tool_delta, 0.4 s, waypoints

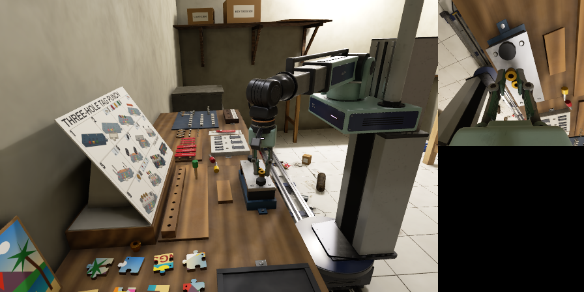R 116 348 665, 1 100 2, -96 1 30, 20. Base. Camera 443, -1 37 93, 100 3 0

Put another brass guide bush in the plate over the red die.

R500500503500500500492 B500500500
